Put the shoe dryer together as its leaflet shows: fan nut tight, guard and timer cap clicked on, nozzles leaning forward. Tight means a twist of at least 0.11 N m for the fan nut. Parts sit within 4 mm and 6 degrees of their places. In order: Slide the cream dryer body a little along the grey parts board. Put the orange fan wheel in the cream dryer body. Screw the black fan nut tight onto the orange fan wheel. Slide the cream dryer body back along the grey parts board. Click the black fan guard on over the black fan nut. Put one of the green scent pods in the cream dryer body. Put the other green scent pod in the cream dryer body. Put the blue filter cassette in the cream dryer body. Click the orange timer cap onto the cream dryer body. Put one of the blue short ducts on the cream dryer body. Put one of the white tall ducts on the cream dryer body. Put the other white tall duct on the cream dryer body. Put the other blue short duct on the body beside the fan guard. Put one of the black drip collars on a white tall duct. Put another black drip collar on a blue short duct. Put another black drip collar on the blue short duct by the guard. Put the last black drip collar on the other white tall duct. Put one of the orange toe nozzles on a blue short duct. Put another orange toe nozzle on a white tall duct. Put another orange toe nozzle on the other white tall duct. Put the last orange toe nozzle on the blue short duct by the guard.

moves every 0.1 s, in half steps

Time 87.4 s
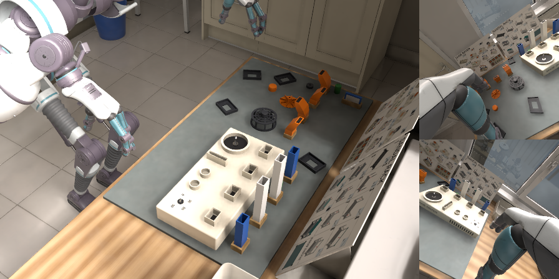C543 R437703472501600499583499445119t521486652i530630654m506630655e318711476 L530700612500600500416500555119t522514652i530370654m506370654e520696730

hold
B505500500
B518500500
B534500500
B547500500
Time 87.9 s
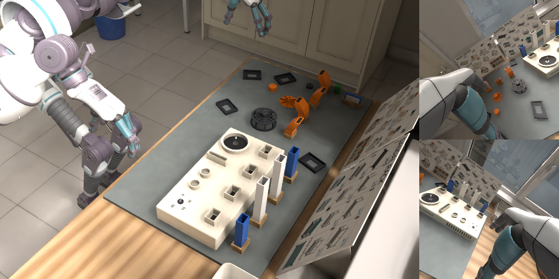C543 R443702468502600499583498445119t521486652i530630654m506630655e323710473 L536700608501600499416501555119t522514652i530370654m506370654e525696727

B551500500
B545500500
B530500500
hold
hold
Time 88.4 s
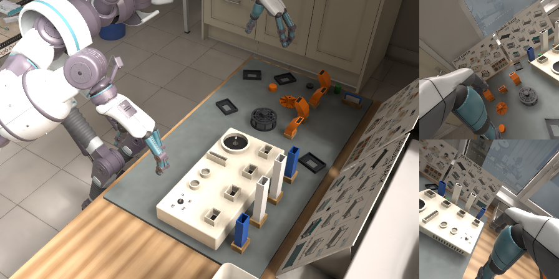C543 R460704457500600500583500445119t521486652i530630654m506630655e340711462 L552701597500600500416499555119t522514652i530370654m506370654e541696716

hold
hold
hold
hold
hold
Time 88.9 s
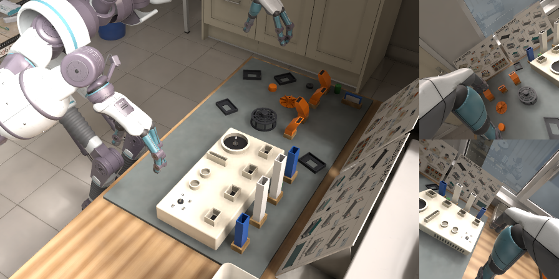C543 R458704458501600500583499445119t521486652i530630654m506630655e339711462 L551701598500600500416500555119t522514652i530370654m506370654e540696716

hold
hold
hold
hold
R502496501500504500500t500503501i500497501m500496500
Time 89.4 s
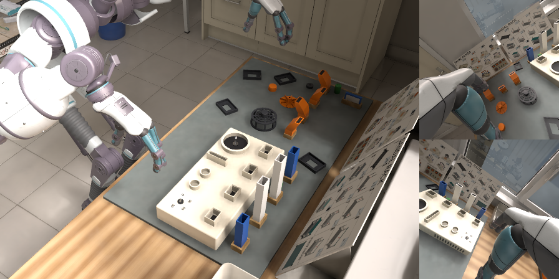C543 R458703458501600499583499445119t521486652i530630654m506630655e339711462 L550700598500600500416500555119t522514652i530370654m506370654e540696716

R504490504500510500500t500507501i500493501m500493500
R513488511500518500500t500510501i500490501m500490500
R520490514500524500500t500511500i500490500m500489500
R531492522499530502500t500510500i500490500m500489500e566502484
R539494529499536502500t500511500i500490500m500489500e578490483
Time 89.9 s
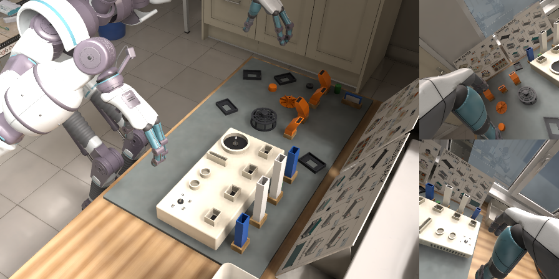C543 R463701462501600500570499429092t521501653i530614655m506615654e349712460 L550700598500600500416500555119t522514652i530370654m506370654e540696716

R546496534499538502500t500511500i500489500m500489500e578478483
R547500535497538501500t500511500i500490500m500489500e579470486
R544504533497534501500t500511500i500490500m500489500e571470488
R539506529500530500500t500511500i500489500m500489500e562470493
R536506527500528500500t500510500i500489500m500489500e546450494
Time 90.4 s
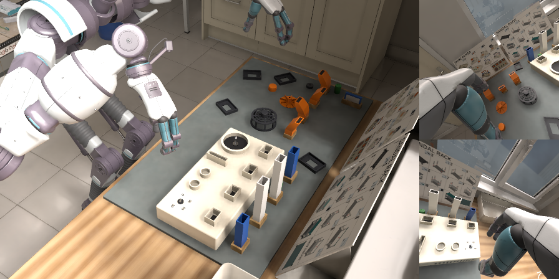C543 R474702470501600500545499411059t521518653i530597655m506597655e368705457 L550700598500600500416500555119t522514652i530370654m506370654e540696716

R536506527500528500500t500509500i500489500m500489500e532426494
R536508527500528500500t500509500i500489500m500489500e533420496
R539510529500528500500t500509500i500494500m500494500e534414499
R541514529500530500500t500509500i500494500m500495500e545412504
R543514530500532500500t500502499i500495499e551408510 Le499498502
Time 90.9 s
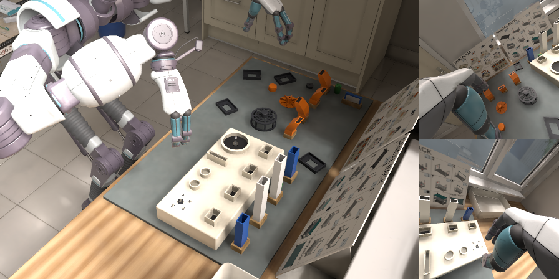C543 R483704476500600500522500403035t521530653i530586655m506586655e378685456 L550700598500600500416500555119t522514652i530370654m506370654e540696716

R547520535500534500500t501517496i500484496m500492498e562408515
R551524537500536500500t500501500i500499500m500498500e574412521
R551528537500538500500t500502500i500499500m500498500e581420527
R551530537498540499500t501512497i500494499m500495499e586434529
R548540538498540499500t500498501i500503501m500501500e589452531
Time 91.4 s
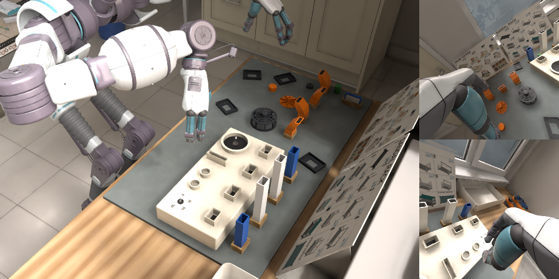C543 R497712487500600500485500401013t522542651i530575653m506579653e397664462 L550700598500600500416500555119t522514652i530370654m506370654e540696716

R549544536500538500500i500505501e589464533
R547552535500538500500m500504501e586474534
R544560533500538500500e582474537
R538568528500536500500t500498500e574468539
R528572521500532500500e565470539
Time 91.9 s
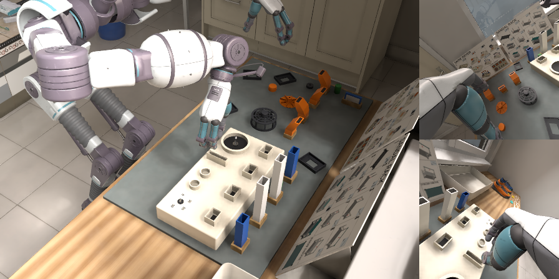C543 R508727495500600500453500412027t521534653i530582655m506582654e419655471 L550700598500600500416500555119t522514652i530370654m506370654e540695716

R516566513500522500500e547480530
R506552505500514500500e526494515
R502528501
hold
R500500500
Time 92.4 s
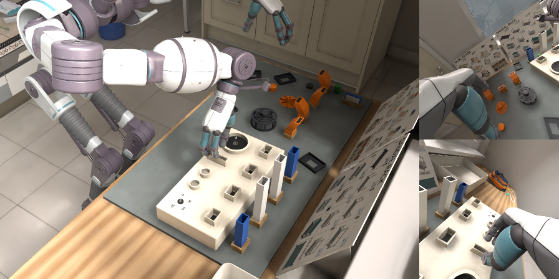C543 R510736496500600500445500416028t521534653i530582655m506582654e426653475 L550700598500600500416500555119t522514652i530370654m506370654e540696716

hold
R500502500
R498512499501500498500
R498526499
R497534501501500498500
R499534502
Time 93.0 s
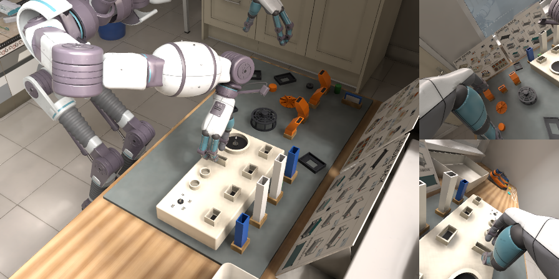C543 R509740496500600500445501416028t521534653i530582655m506582654e426656474 L550700598500600500416500555119t522514652i530370654m506370654e540696716

R500528500
R500524500
hold
R500504500
hold
